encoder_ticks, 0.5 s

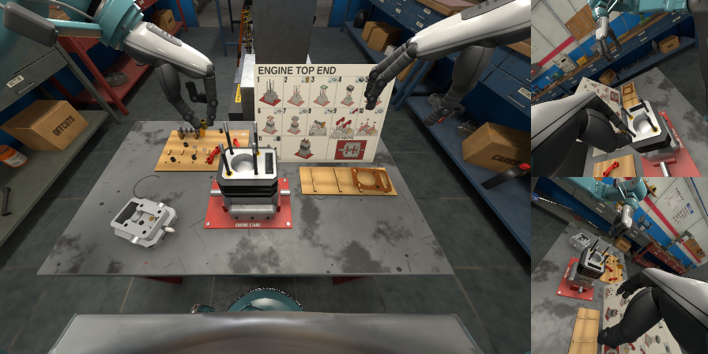R joints 130 68 -88 117 117 -73 -6, 431 -215 329, 0 0 -100, 50 87 0, 72, tips 15 3 125, 21 90 126, 4 90 126. L joints 96 43 -55 109 106 -84 -1, 447 112 295, -14 -5 -99, -31 95 0, 1, tips 16 -35 125, 16 -56 126, 7 -45 63. Torso joints 214. Base. Head 0 55. Camera 180 0 496, 57 0 -82, 0 -100 0
3533,2817,1050,3385,3384,1223,1982,72,15,3,125,21,90,126,4,90,126,3139,2541,1423,3287,3259,1091,2038,1,16,-35,125,16,-56,126,7,-45,63,214,0,0,2048,2049,2673

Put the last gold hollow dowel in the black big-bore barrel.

3534,2817,1051,3384,3385,1221,1983,72,15,3,125,21,90,126,5,91,126,3156,2476,1422,3310,3317,1076,2005,0,17,-44,122,18,-46,122,7,-45,63,213,0,0,2048,2048,2674
